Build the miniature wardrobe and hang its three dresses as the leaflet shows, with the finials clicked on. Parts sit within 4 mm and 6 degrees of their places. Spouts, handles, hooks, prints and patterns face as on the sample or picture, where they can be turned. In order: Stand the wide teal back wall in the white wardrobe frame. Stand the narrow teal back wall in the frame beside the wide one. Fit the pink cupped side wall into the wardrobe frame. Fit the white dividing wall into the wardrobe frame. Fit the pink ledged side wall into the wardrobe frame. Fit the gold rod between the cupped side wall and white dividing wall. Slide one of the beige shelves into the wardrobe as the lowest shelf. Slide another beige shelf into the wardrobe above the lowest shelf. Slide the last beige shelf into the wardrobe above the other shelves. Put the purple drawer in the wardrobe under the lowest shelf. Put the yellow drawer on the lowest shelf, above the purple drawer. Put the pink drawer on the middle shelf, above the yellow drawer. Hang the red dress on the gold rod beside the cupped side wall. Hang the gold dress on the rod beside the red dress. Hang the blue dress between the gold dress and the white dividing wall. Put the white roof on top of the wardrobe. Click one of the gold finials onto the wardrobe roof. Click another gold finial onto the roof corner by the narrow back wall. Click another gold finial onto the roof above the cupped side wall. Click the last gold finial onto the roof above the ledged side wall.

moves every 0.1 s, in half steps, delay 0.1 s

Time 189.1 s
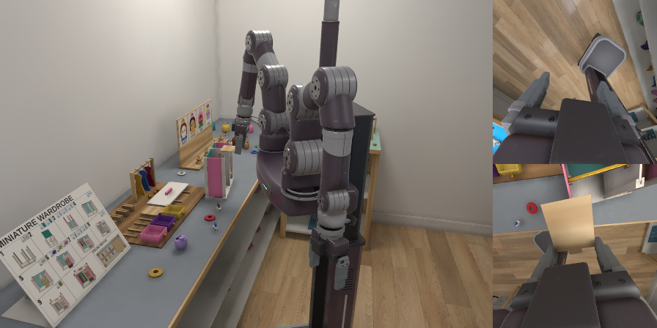C522 R495653661487599501518501598073e513532631 L555669461500600500451500587094e552543473

R558538580502498496500
R542552583
R527562582501498498500
R513570579501496498500
R501574575
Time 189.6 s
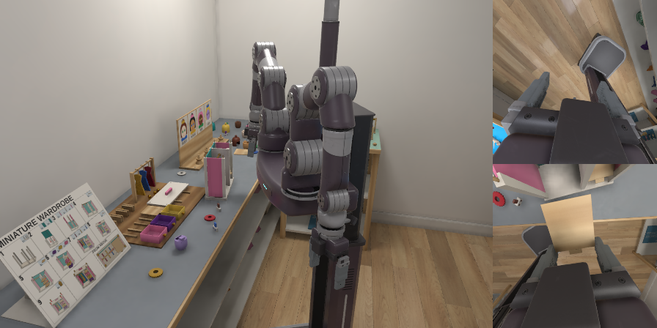C522 R507667682488599500515502599073e519544650 L555669461500600500451500587094e552543473

R494574571
R491572565504498502500 L498500499
R492560554
R493546544
R494530529
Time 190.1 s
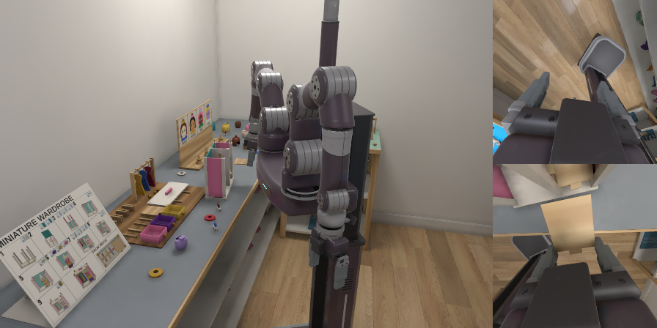C522 R506686699487599500513501599073e518564667 L555669461500600500451500587094e552543473

R495518518501498498500
R497510510
R497506505
hold
hold
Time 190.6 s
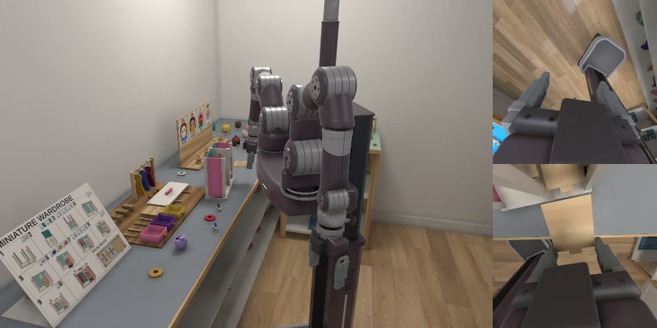C522 R505690703488599501512501599073e517571670 L555669461500600500451500587094e552543473

hold
hold
hold
R497498496
hold
hold
R499498497
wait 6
R493498501
R487498502
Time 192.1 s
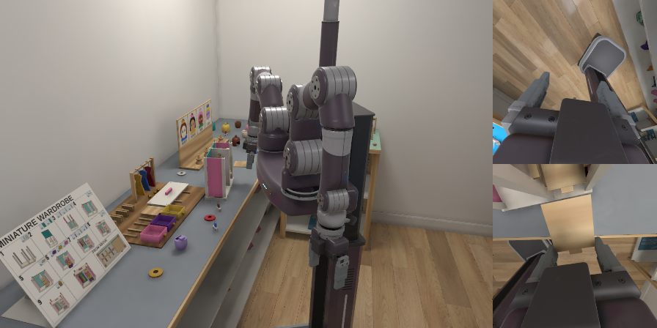C522 R505690703488599501512501599073e517571670 L555669461500600500451500587094e552543473

R487498502
R491500500
hold
hold
hold
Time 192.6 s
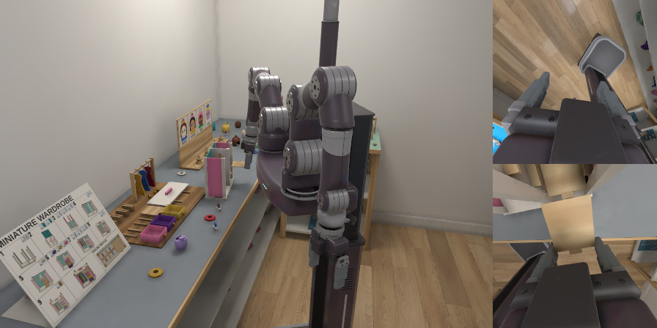C522 R502690704488599501512501599073e515571670 L555669461500600500451500587094e552543473

hold
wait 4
R491496500
R480496503
R469498504
R460498504
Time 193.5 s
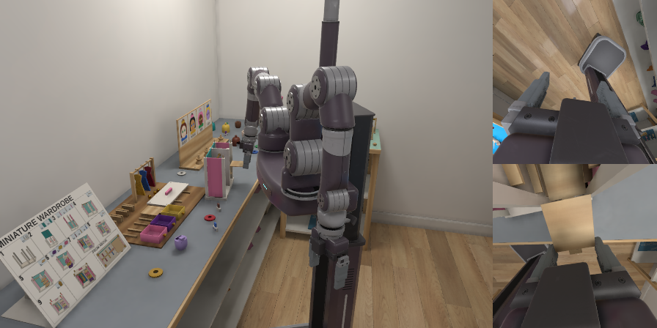C522 R500690704488599501512501599073e514571670 L555669461500600500451500587094e552543473

R458498503
R458500503
R460500504
R462498503
R471500503
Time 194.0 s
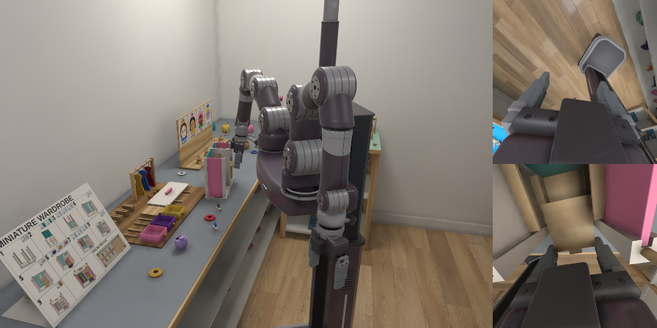C522 R488690706488599501512501599073e507573670 L555669461500600500451500587094e552543473

R481502501
R488500501
R494498499
R496498498
hold
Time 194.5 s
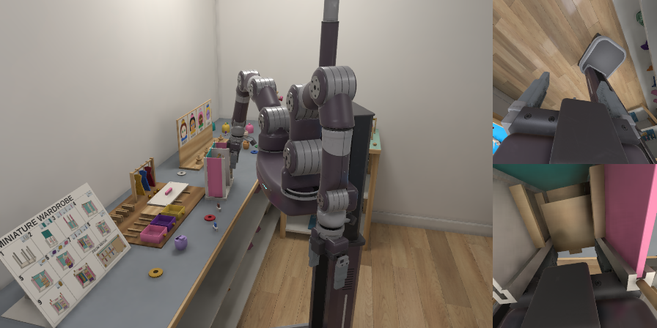C522 R484691706488599501512501599073e504575669 L555669461500600500451500587094e552543473

hold
R499498497500500500510
hold
hold
hold
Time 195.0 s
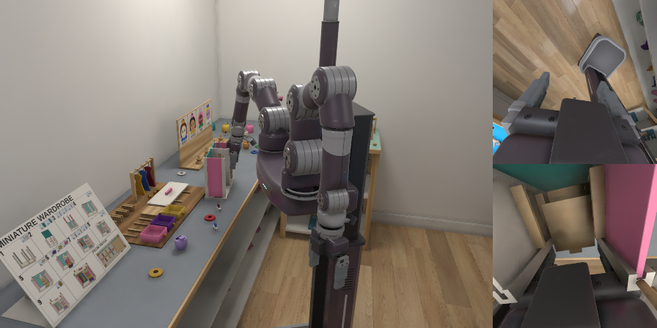C522 R484691706488599501512501599083e504575669 L555669461500600500451500587094e552543473

R503500499
R513500498
R523500494502500501500
R519500494502500505500
R511500497502500510500
R505500498501500512500
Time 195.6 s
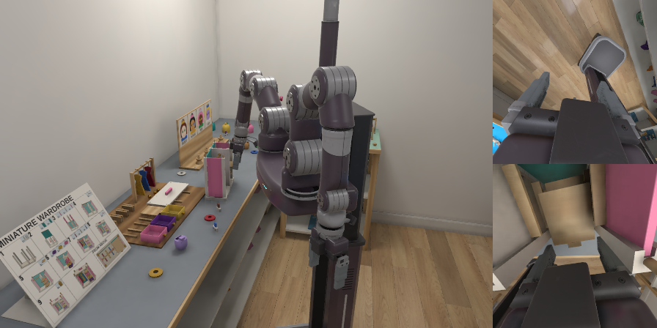C522 R488691706485599501512500599083e507574670 L555669461500600500451500587094e552543473

R501500498501500512500
R501500498502500510500
R501500498503500508500
R501498498502500505500
hold
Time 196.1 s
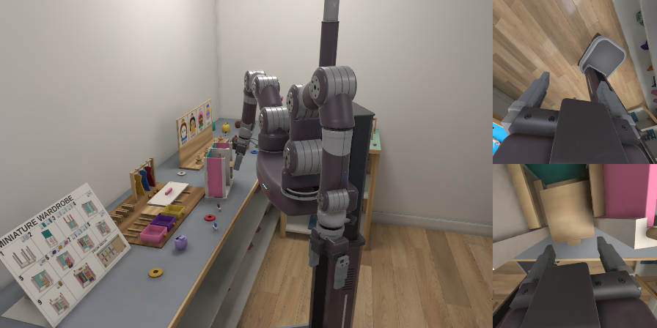C522 R489692705476597503512500599083e511575670 L555669461500600500451500587094e552543473

R499498497501502503500
R499500497
R501498498500500500500
R500498500500500500460
R498498499500500500460
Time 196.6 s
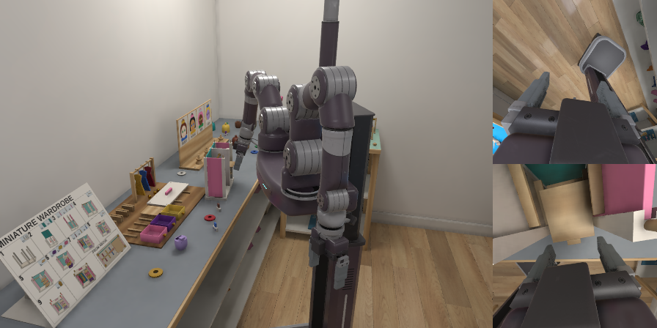C522 R489692705475597503513500599080e512575670 L555669461500600500451500587094e552543473

R499498497500500500477
hold
R498498499
R491500500
R482500500
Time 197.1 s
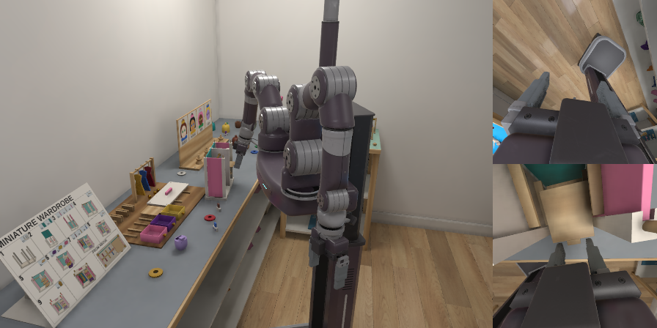C522 R489692706475597503513500599042e512575670 L555669461500600500451500587094e552543473

R478498500
R477498501
R479498501
R484498501
R488498501
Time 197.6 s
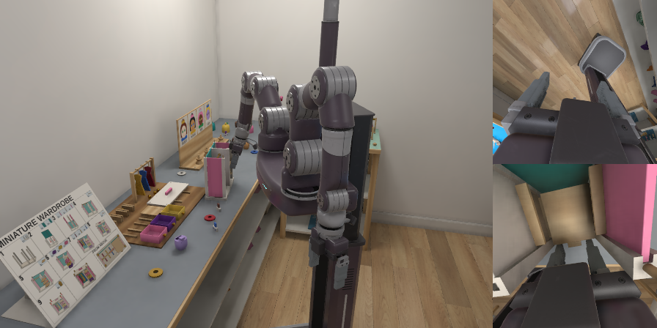C522 R483692706475597503513500599042e508576670 L555669461500600500451500587094e552543473

hold
hold
R498498499
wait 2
R512494495
R528488494e516482504 Le499500502
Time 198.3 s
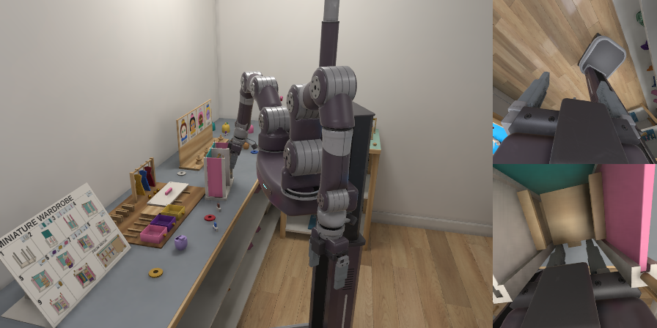C522 R482692706475597503513500599042e507576669 L555669461500600500451500587094e552543473

R543482491
R550478486
R534468475
R510458463499500497500
R493446449
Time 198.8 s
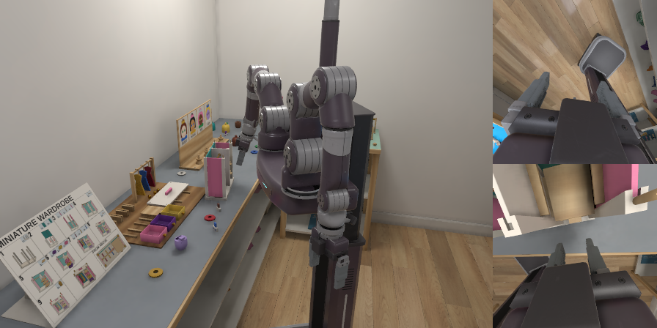C522 R492685702475597503513500599042e514569668 L555669461500600500451500587094e552543473

R484434435
R482426427499502497500
R481422425499502497539
R475424422
R472426420498502499500
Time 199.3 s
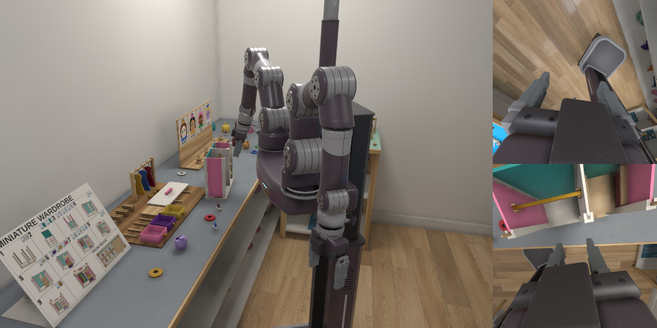C522 R488666685477597504515499599060e512550654 L555669461500600500451500587094e552543473

R466432419
R457440419496502498500
R443456419497502496500
R432472419497502496500
R422492425496502498500
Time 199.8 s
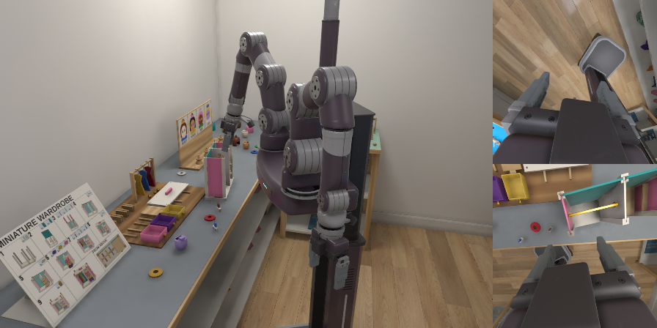C522 R477651663479598505517499599081e508534634 L555669461500600500451500587094e552543473

R414510435496502498500
R410526444496502498500
R408536452498502499500
R408544456498502499500
R409550459498502499500
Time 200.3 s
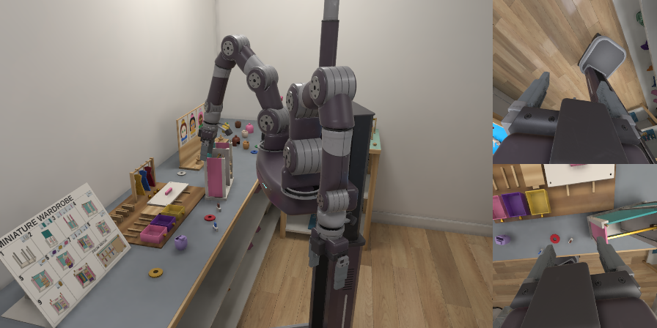C522 R454657647482598504520499598081e492536628 L555669461500600500451500587094e552543473

R409552462498502499500
R409554462500504500500
R413558464500504500500
R415562465498502499500
R419566465498502499500
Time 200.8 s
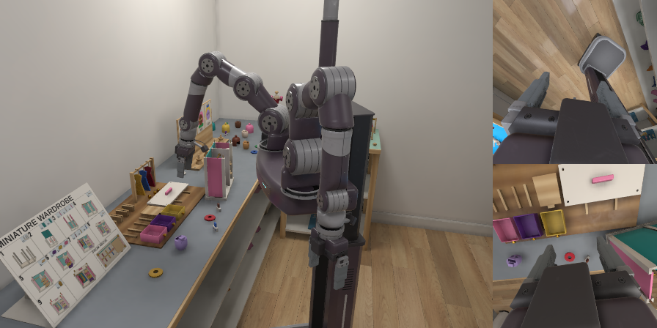C522 R430673637485599504522500597081e470551624 L555669461500600500451500587094e552543473

R423570467500504500500
R430576470500504500500
R438576472498502499500
R449566476498502499500
R462554482
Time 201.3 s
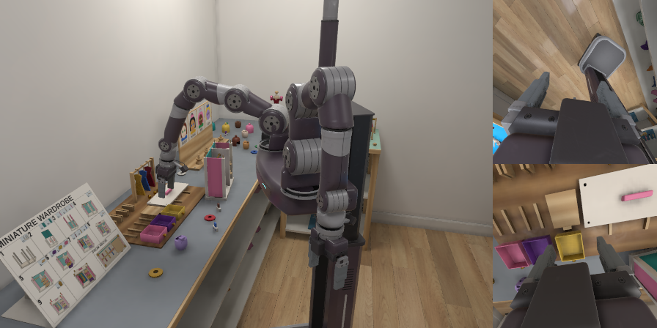C522 R412693629488599503525500597081e455573619 L555669461500600500451500587094e552543473

R474538489
R486524493
R491512495500502500500
R495506497
hold
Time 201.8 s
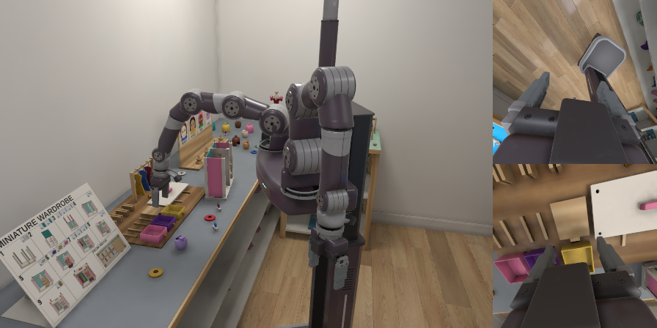C522 R406701626489599503526500596081e451585617 L555669461500600500451500587094e552543473

hold
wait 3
R504498502
hold
R504498502
hold
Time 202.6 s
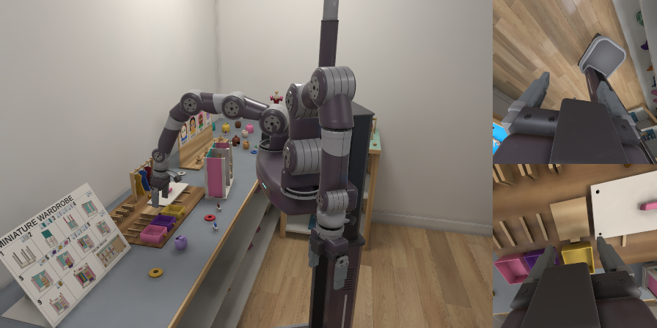C522 R406701626489599503526500596081e451586617 L555669461500600500451500587094e552543473

hold
hold
R499510497
R497524496
R498534495
R496536495501500503500
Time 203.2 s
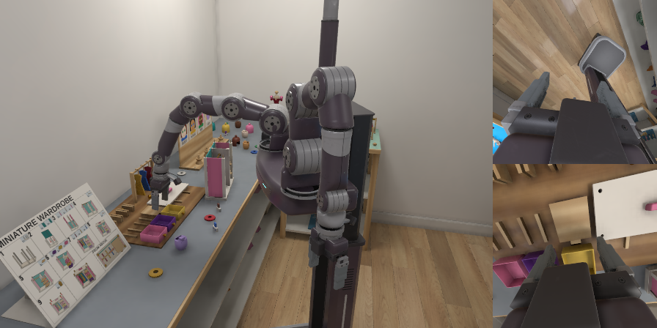C522 R406705626489599503526500596081e451588617 L555669461500600500451500587094e552543473

R497532496
R501524498
R502514501
R503508504
R503508504
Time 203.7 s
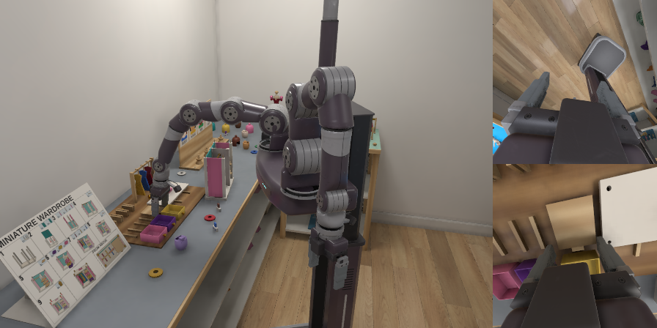C522 R405712625488599503526500596081e450596616 L555669461500600500451500587094e552543473

R504510502
R502508501
R502504501
R502502501
R502500501500500500460
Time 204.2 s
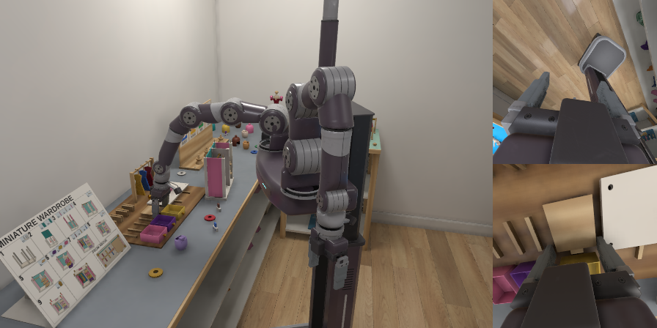C522 R406715626488599503526500596081e450598617 L555669461500600500451500587094e552543473

R502498501500500500460
R500498500500500500460
R500498500500500500490
R502498501500500500490
R503498499500500500490
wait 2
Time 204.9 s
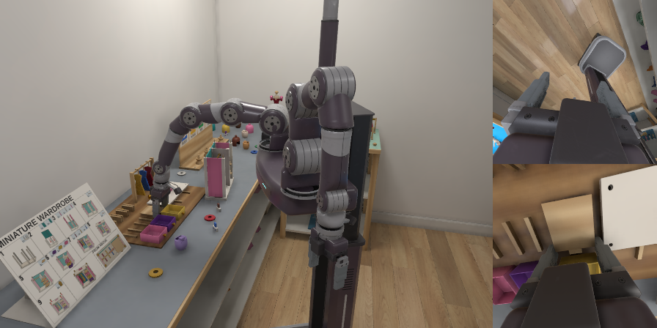C522 R406715626488599503526500596073e450599617 L555669461500600500451500587094e552543473

R502498501
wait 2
R502484501
R502468501
R503454499
R509444500
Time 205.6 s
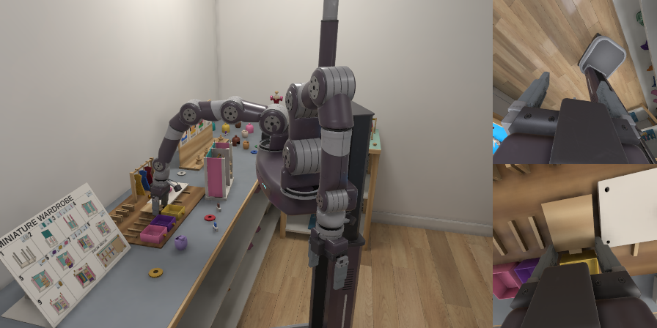C522 R406711626488599503526500596073e450595617 L555669461500600500451500587094e552543473

R526442502
R545444505
R562442507500498500500
R575438507
R584434508
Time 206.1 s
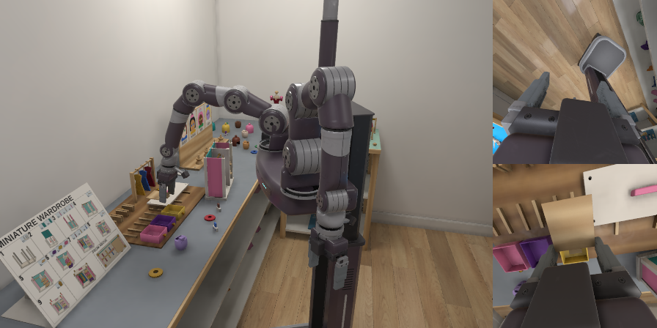C522 R416695627487599504525500597073e454577618 L555669461500600500451500587094e552543473

R586432509499498497500
R586432509
R585432510
R587434511
R587434514498498499500
